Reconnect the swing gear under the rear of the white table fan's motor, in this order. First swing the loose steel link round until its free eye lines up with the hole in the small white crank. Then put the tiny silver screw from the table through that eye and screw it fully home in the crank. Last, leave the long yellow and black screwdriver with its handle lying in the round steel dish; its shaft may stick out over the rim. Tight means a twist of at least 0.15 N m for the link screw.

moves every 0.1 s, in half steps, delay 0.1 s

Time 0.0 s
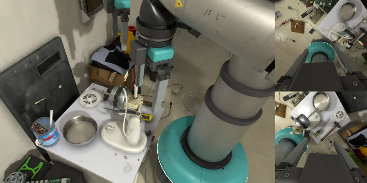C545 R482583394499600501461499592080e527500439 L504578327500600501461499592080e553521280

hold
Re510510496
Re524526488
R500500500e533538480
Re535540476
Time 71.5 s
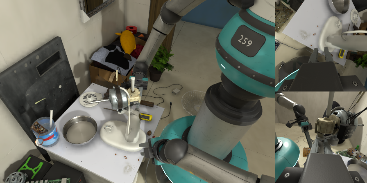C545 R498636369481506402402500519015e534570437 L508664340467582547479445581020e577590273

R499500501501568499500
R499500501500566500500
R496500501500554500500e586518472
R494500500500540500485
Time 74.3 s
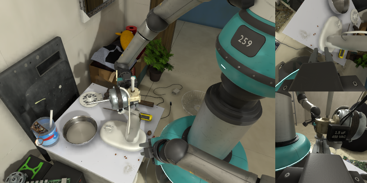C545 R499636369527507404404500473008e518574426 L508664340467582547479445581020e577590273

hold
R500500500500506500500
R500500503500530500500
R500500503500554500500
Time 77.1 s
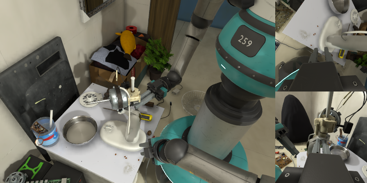C545 R498636369426507433433500574008e563573435 L508664340467582547479445581020e577590273

R501500499500466500500
R501500499500466500500
R501500499500466500500
R501500499500466500500
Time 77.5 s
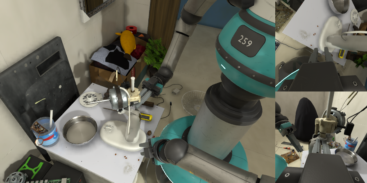C545 R498636369444507418417500556008e551571439 L508664340467582547479445581020e577590273

R500500500500466500500
R500500500500466500500
R500500500500466500500
R500500500500468500500
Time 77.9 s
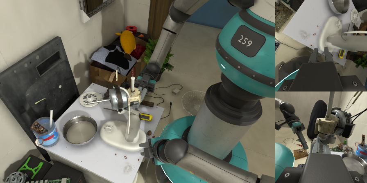C545 R498636369468507406405500532008e540570439 L508664340467582547479445581020e577590273

R500500500500468500500
R500500500501470501500
R500500500501482501500
R500500500500494500510
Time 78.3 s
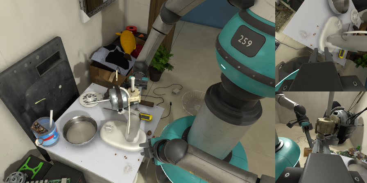C545 R499636369492507401400500508008e531570436 L508664340467582547479445581020e577590273

R500500500500500500507
hold
hold
R499502501500504500500
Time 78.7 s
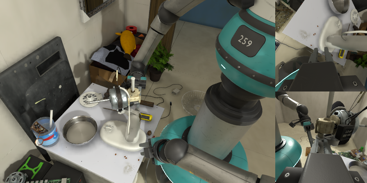C545 R499636369495507400400500505015e530570436 L508664340467582547479445581020e577590273

R497502503500524500500
R498500504500548500500
R501500504499558499500
R500500503499560499500e578500510
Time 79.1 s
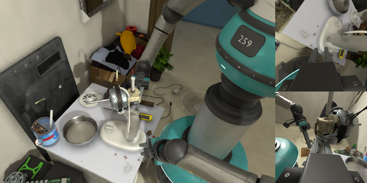C545 R498636370477507403403500523015e536570438 L508664340467582547479445581020e577590273

R499500501500560500500
R499500501500558500500
R497500500500548500500
R494500500500534500485
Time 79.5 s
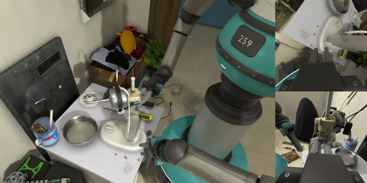C545 R498636370438507422422500562015e554571438 L508664340467582547479445581020e577590273

R496500498500518500500
hold
R499500499500502500500
R499500499500498500500
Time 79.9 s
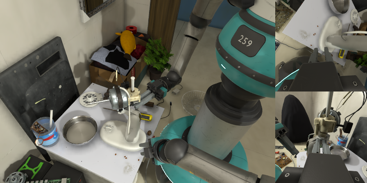C545 R498636370426507433433500574008e562573435 L508664340467582547479445581020e577590273

R499500499500486500500
R499500499500472500500
R500498497500466500500
R500500497500464500500
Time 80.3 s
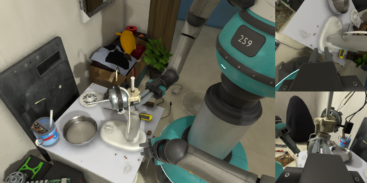C545 R498636370433507426426500567008e557572437 L508664340467582547479445581020e577590273

R501500499500464500500
R500500500500464500500
R500500500500466500500
R500500500500466500500
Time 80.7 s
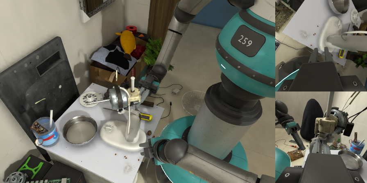C545 R498636369455507411411500545008e544570439 L508664340467582547479445581020e577590273

R500500500500466500500
R500500500500466500500
R500500500501466501500
R500500500501468501500
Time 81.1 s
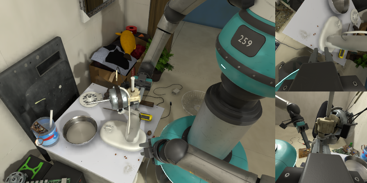C545 R498636369479506402402500521008e534570438 L508664340467582547479445581020e577590273

R499500501500480500500
R499500501500492500510
R500500500500500500507
R500500500
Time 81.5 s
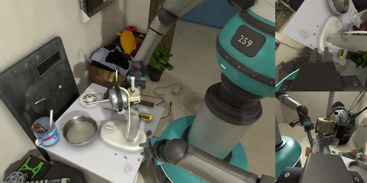C545 R498636369495507400400500505012e529571435 L508664340467582547479445581020e577590273

hold
R500500500500504500500
R500500503500524500500
R501500504500546500500
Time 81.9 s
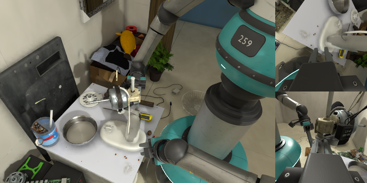C545 R498636369494507400400500506015e529571435 L508664340467582547479445581020e577590273

R501500504499558499500
R499502501499560499500
R499502501501560499500
R499500501501558499500
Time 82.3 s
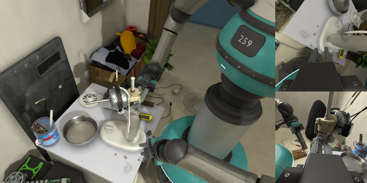C545 R498636370456506410410500544015e544570439 L508664340467582547479445581020e577590273

R497500500500548500500
R496500498500534500485
R497500500500518500500
hold
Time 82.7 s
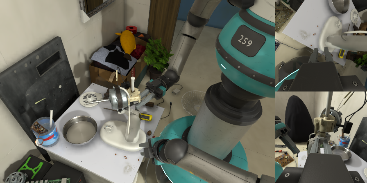C545 R498636370428507431431500572013e561572436 L508664340467582547479445581020e577590273

hold
R499498499500498500500
R499498499500486500500
R500498497499472501500
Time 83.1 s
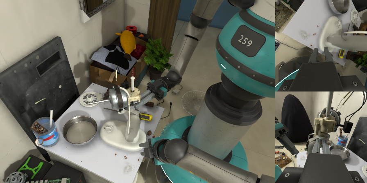C545 R498636370426507433433500574008e562573435 L508664340467582547479445581020e577590273

R499498499499466501500
R500498497500466500500
R501498499500466500500
R500498500500464500500
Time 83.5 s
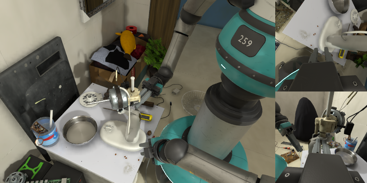C545 R498636369443507418418500557008e551570439 L508664340467582547479445581020e577590273

R500498500500464500500
R500498500499466501500
R500498500499466501500
R500498500500466500500
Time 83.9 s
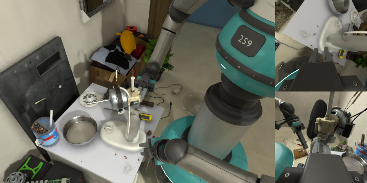C545 R498636369464507407407500536008e539569439 L508664340467582547479445581020e577590273

R500498500500466500500
R500498500500470500500
R499498499500482500500
R499498499499494501510
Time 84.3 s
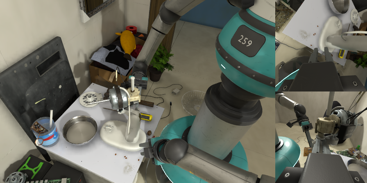C545 R498636370492507401400500508008e530570436 L508664340467582547479445581020e577590273

R499498499499500501507
hold
hold
hold
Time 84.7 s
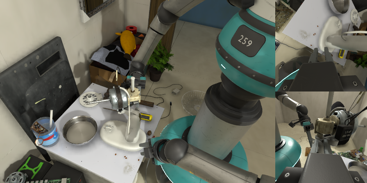C545 R498636369495507400400500505015e529570435 L508664340467582547479445581020e577590273

hold
R500502503500524500500
R501502504499550499500
R501502504499560499500
R499500501501560499500
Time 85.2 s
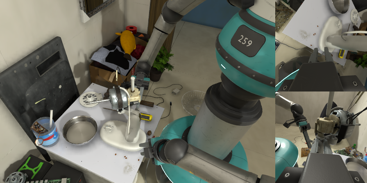C545 R498636370477506403403500523015e535570438 L508664340467582547479445581020e577590273

R499500501501560499500e582504503
R499500501500558500500
R497500500500548500500
R497498500500534500485
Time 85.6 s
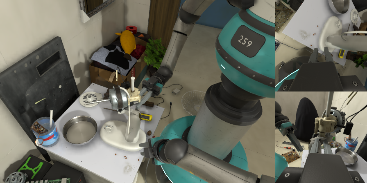C545 R498636370442507419419500558015e553571438 L508664340467582547479445581020e577590273

R496498498500518500500
R499500499
hold
R499500499500498500500
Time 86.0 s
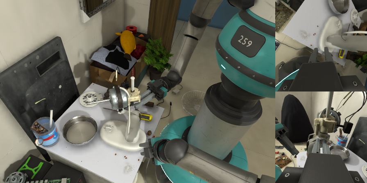C545 R498636370426507433433500574008e561573436 L508664340467582547479445581020e577590273

R499500499500486500500
R499500499500472500500
R500500500500466500500
R501500499500464500500
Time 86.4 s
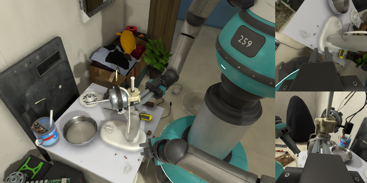C545 R498636370433507426426500567008e556571438 L508664340467582547479445581020e577590273

R501500499500464500500
R500500500500466500500
R500502500500466500500
R500502500500466500500
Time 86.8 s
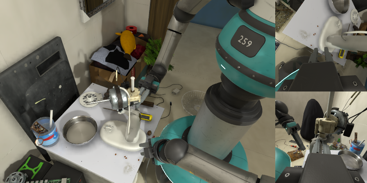C545 R498636369455507411411500545008e544569440 L508664340467582547479445581020e578590273

R500502500500466500500
R500502500500466500500
R500502500501466501500
R500502500503470500500
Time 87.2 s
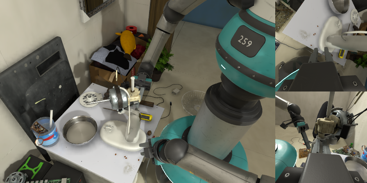C545 R498636369480506402402500520008e534570438 L508664340467582547479445581020e577590273

R500502500501482499500
R499502501500494500510
R500502500500500500507
hold
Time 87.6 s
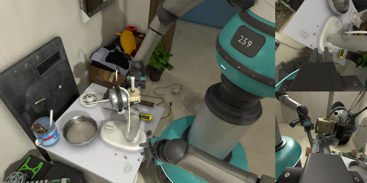C545 R498636370495507400400500505014e529571435 L508664340467582547479445581020e578590273

hold
R499500501500504500500
R500500503500526500500
R500500503500548500500
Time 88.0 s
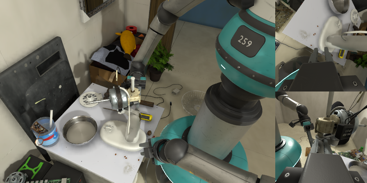C545 R498636370494507400400500506015e529571435 L508664340467582547479445581020e577590273

R500500503500558500500
R499500501500560500500
R499500501501560499500
R499500501501558499500
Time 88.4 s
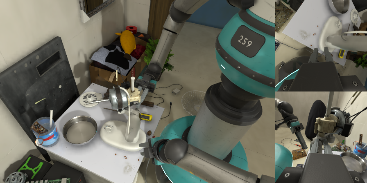C545 R498636370456506410410500544015e544570440 L508664340467582547479445581020e577590273

R497500500500546500500
R496498498500534500485
R496498498500518500500
hold
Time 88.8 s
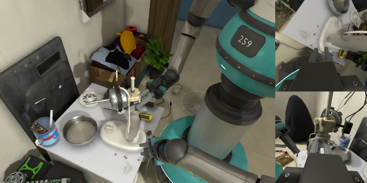C545 R498636370430507429429500570015e560572436 L508664340467582547479445581020e577590273

hold
hold
R500500500499486501500
R501500499499472501500
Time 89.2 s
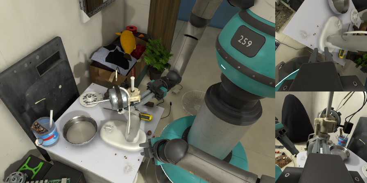C545 R498636370427507432432500573008e561572436 L508664340467582547479445581020e577590273

R501500499500466500500
R501500499500466500500
R500500500500466500500
R500500500500466500500
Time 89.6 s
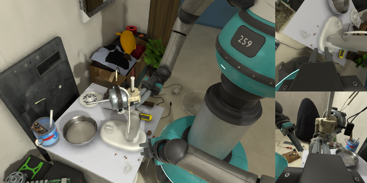C545 R498636369446506416416500554008e550570439 L508664340467582547479445581020e578590273

R500500500500466500500
R500500500500466500500
R500500500500466500500
R500500500500466500500
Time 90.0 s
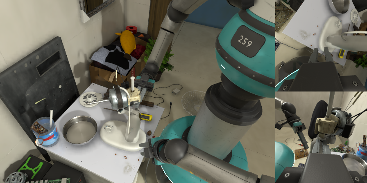C545 R498636369470507405405500530008e539569439 L508664340467582547479445581020e577590273

R500502500500466500500
R500502500500468500500
R500502500500482500500
R500502500500494500510
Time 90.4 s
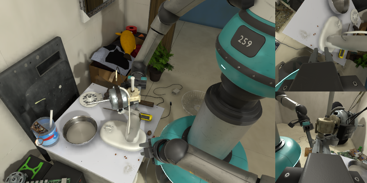C545 R498636370494506400400500506008e530571436 L508664340467582547479445581020e578590273

R500502500500500500507
hold
hold
R500500500500504500500
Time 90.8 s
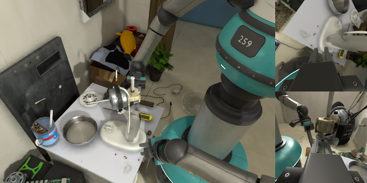C545 R498636370495506400400500505015e529571435 L508664340467582547479445581020e577590273

R500500500501526499500
R500500503501548499500
R501498504500558500500
R499500501500560500500e576500511
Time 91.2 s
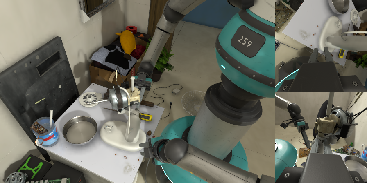C545 R498636370472507404404500528015e535570438 L508664340467582547479445581020e577590273

R499500501500560500500
R499500501500558500500
R497500500500548500500
R496498498500534500485
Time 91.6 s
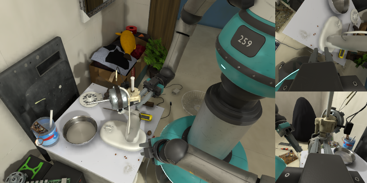C545 R498636370434507425425500566015e553571439 L508664340467582547479445581020e577590273

R497498500500518500500
hold
hold
hold
